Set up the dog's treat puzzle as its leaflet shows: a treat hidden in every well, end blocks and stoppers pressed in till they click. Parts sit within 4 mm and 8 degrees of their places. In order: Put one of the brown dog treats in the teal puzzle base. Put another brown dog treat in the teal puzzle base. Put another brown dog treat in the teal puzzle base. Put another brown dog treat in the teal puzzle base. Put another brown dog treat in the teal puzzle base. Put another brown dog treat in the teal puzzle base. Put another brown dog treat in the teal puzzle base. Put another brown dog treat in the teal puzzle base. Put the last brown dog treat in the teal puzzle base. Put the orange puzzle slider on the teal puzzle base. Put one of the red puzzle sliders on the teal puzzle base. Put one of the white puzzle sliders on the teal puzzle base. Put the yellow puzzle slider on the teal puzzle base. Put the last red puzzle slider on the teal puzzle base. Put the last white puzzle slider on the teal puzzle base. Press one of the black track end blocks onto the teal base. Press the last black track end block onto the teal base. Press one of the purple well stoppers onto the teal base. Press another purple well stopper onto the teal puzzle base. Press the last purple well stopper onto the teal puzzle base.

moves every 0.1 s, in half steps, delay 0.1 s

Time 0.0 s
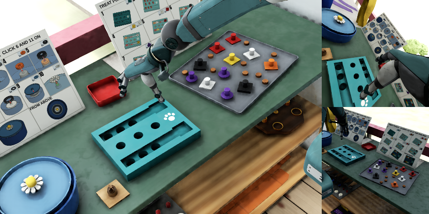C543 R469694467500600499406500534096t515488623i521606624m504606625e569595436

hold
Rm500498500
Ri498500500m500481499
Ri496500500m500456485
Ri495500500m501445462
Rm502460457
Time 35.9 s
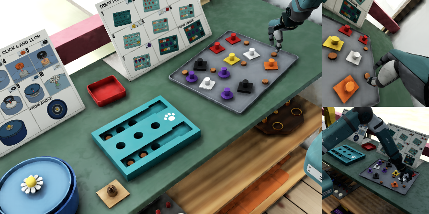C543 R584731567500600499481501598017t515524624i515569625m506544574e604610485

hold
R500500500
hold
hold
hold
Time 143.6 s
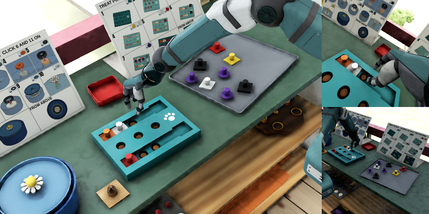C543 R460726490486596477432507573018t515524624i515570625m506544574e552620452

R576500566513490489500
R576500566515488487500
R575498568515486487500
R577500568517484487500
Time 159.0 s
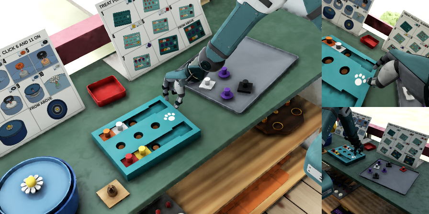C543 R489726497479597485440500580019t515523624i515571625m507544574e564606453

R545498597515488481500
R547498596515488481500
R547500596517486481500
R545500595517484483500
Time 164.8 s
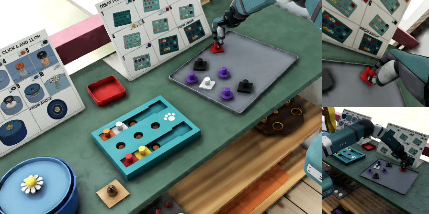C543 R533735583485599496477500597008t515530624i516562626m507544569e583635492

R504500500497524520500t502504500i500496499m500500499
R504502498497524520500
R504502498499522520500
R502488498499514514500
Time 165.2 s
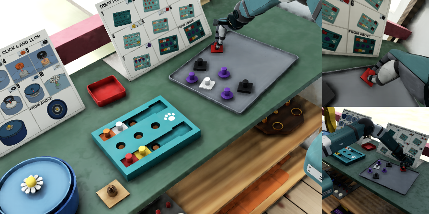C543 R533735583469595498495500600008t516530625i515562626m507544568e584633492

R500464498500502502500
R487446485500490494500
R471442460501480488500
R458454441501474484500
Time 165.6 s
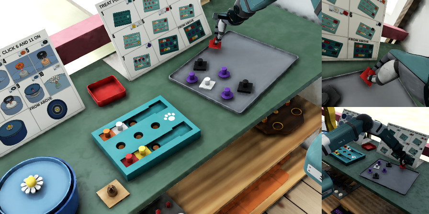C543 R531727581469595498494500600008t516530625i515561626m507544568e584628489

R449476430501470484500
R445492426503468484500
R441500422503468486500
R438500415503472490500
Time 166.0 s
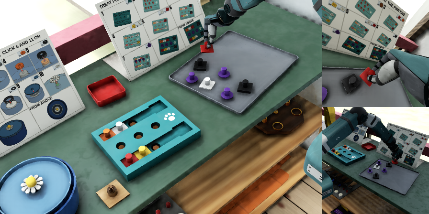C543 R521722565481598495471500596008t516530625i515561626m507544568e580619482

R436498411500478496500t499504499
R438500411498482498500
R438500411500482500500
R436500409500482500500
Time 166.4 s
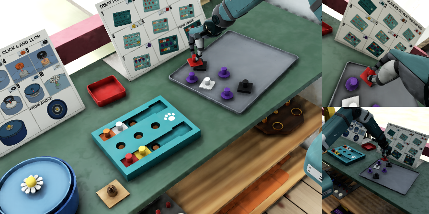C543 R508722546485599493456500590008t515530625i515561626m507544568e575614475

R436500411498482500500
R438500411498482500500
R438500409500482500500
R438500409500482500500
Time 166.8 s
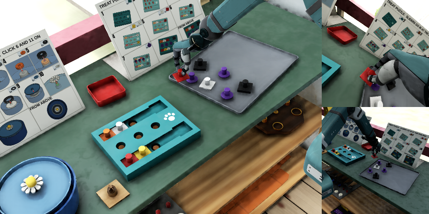C543 R493722525487599491442500582008t515530625i515561626m507544568e568611465

R438500411498482500500
R438502411498482500500
R442504416500482502500
R453510430500486502500
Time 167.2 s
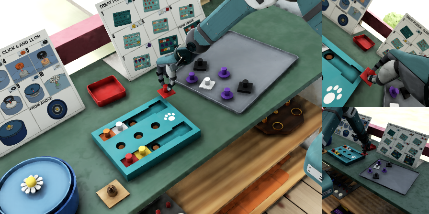C543 R481723506488599489432500573008t515530625i515561626m507544568e562611457

R469518454498492500500
R482518473498496500500
R493508487500498500500
hold
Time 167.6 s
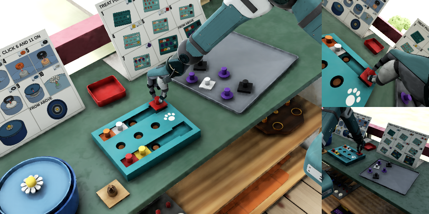C543 R476726500489599488429500570008t515530625i515561626m507544568e559613455

hold
hold
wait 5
R500504502
R498508504498500498500
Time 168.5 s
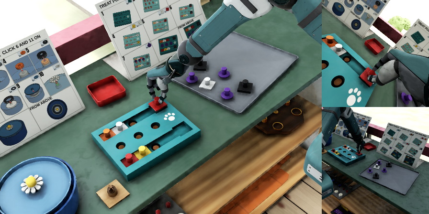C543 R476726499488599488428500570008t515530625i515561626m507544568e559613455

R498508502
R500506500
R502506500
R500506500
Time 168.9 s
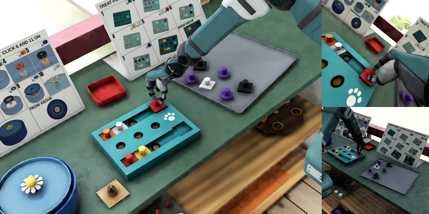C543 R476728500490599487429502570008t515530625i515561626m507544568e558614456

R500508500
R500510500
R500512500
R500510500
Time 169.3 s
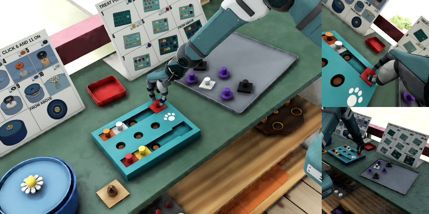C543 R476729500489599487429502570008t515530625i515561626m507544568e557615456

R500506500
hold
hold
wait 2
R490500493500500502500
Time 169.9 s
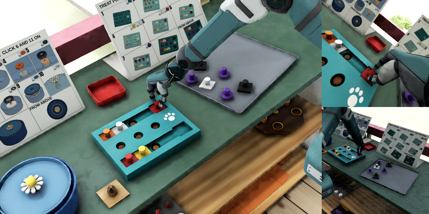C543 R476731500489599487429502570008t515530625i515561626m507544568e557616457

R481500485498502504500
R470502476496502504500
R458502471496500504500
R450502466496500506500
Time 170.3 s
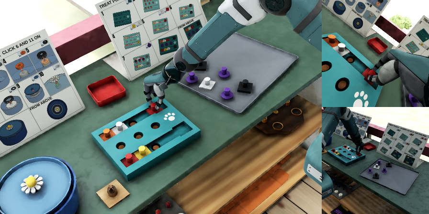C543 R472731496487598485429501570008t515530625i515561626m507544568e555617455

R447502460494500506500
R449500462494500506500
R454502467496500506500
R466500475
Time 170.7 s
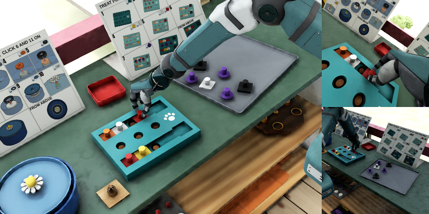C543 R461731489484597481429502570008t515530625i515561626m507544568e551621452

R477500482498500504500
R489500489
R496500496t501503499i500498499
Rt500501500i500499500
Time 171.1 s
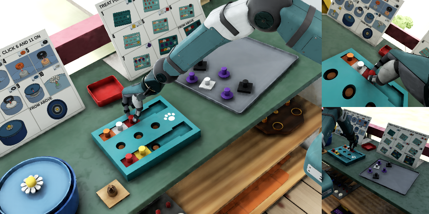C543 R455731485481596480429501570008t515530625i515561626m507544568e549623450

Rt500499500i500501500
Rt500497500i500503500
Rt500495500i500505500
Rt500494500i500507500m500500502
Rt500498500i500505500m500499504
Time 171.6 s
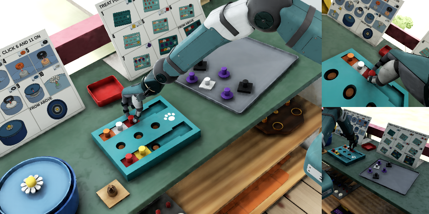C543 R455731484481596480429501570014t515526625i515566626m507544568e549623450

Ri500502500
Rm500499503
Rm500500502
hold
Rm499501501
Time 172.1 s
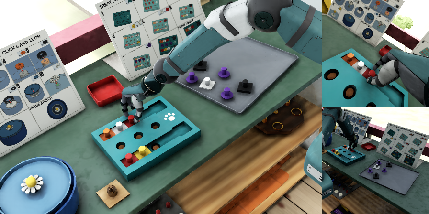C543 R455731484481596480429501570016t515525625i515569626m507543573e549623450

hold
R502498502
R511484509500502500500
R527472520500506500500
R552476536498512502500
R573488549498516502500t500498500i499502500
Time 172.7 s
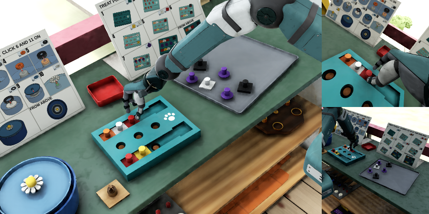C543 R458728487481596480430501572017t515525625i516569626m506544574e551620451

R582494556498520504500
R584498556496524506500i500501500
R586500556496526506500
R588502558496526506500
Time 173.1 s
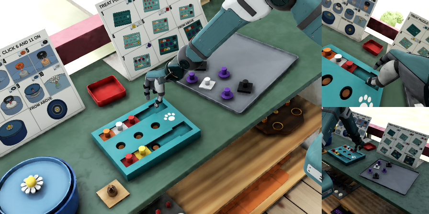C543 R477726499473595481444501583019t515523625i515571626m506544574e561611456

R588502560495526508500
R588502558497528508500
R588500558497528508500
R588500558497526508500
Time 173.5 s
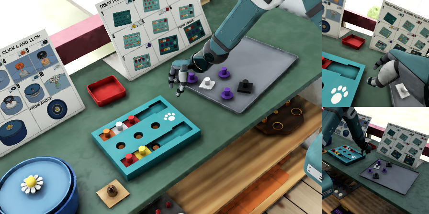C543 R493726510465592484460500592019t515523625i516571626m506544574e567608460

R588500558500526506500
R588502558500524504500
R582504556500522502500
R573506549500518502500
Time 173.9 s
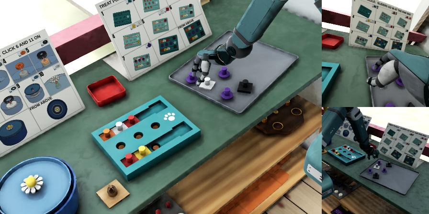C543 R512726523458590491478500598019t515523625i516571626m506544574e575606466

R550514536500512500500
R525520522
R509516511
hold
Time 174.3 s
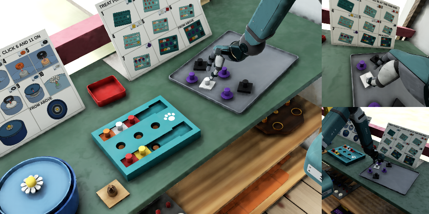C543 R522729531456590495488500599019t515523625i516571626m506544574e579607470

R502500502500500500500
hold
R500500500
hold
hold
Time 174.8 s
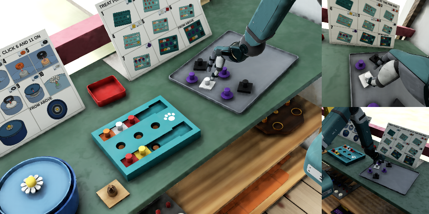C543 R523730531457590495488500599019t515523625i516571626m506544574e578607471

hold
hold
R494514498
R486526497500498500500
R486528499
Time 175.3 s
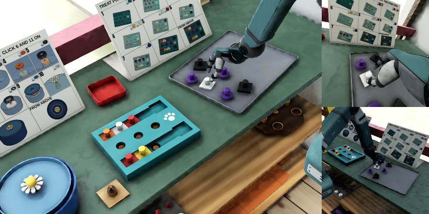C543 R522732531457590494487500599019t515523625i516571626m506544574e578608471

R490522499500498500500
R494512498
hold
R500500500
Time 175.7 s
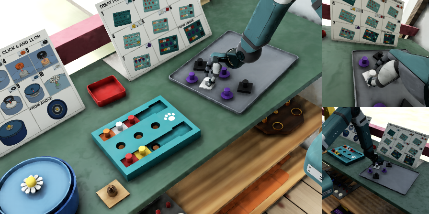C543 R520736530457590494486500599019t515523625i516571626m506544574e575612473

Rt500507500i499494500
hold
Rt500506500i500493500
Rt500505500i501493500
Rt500505500i501493500
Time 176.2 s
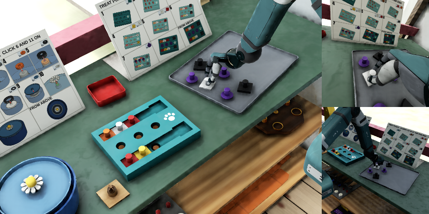C543 R520736530457590494486500599010t515529625i515565626m506544574e575612473

Rt500502499i500497499
Rt500505498i500495498m500500499
Rm500500497
Rt501507499i501494499
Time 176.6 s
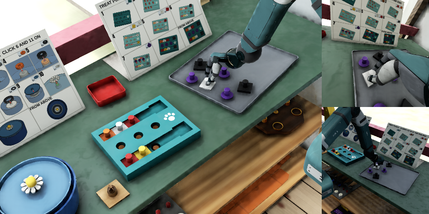C543 R520736530457590494486500599008t515530625i515562626m506544573e575612473

Rm500500497
hold
Rm500500497
hold
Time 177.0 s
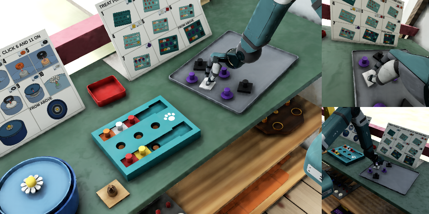C543 R520736530457590494486500599007t515530625i515562626m506544570e575612473

R500500500500498498500
R498498502503492492500
R498498502503484484500
R496498500503480480500
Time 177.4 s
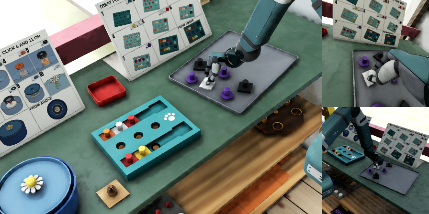C543 R520735531461592493482500598007t515530625i515562626m506544568e575612473

R496498500505478480500
R496498500505476480500
R496500500507476480500
R496500500507474480500
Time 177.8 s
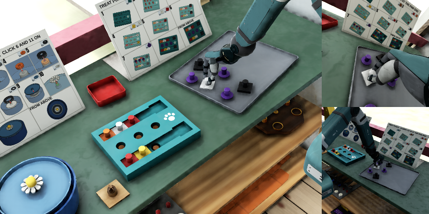C543 R519735531477597491465500594007t516530625i515562626m506544568e575611472

R496500500507474480500
R496498500509472483500
R496500498511472483500
R496500498511472485500
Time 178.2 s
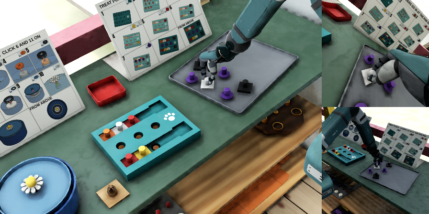C543 R519735531492600495446500584007t516531625i515562626m506544568e574611472

R496500498513472485500
R498500498513470485500
R498500496513470485500
R496500496515472487500
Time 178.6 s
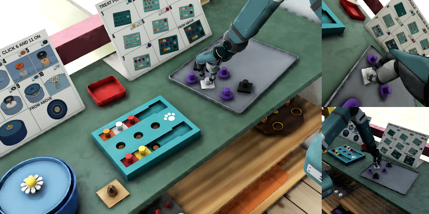C543 R519735530504600505429500571007t516531625i515562626m506544568e574611471

R496500496515472487500t499506498i501493498
R498500496515472487500
R500502498517474489500
R500502496517474491500
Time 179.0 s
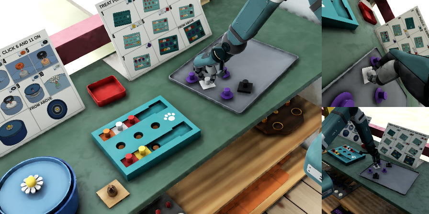C543 R519735530512597520414500552007t515530625i516561626m506544568e573611470

R500498496517478491500
R500478498506490496500
R496458494496504502500
R490444475487514507500
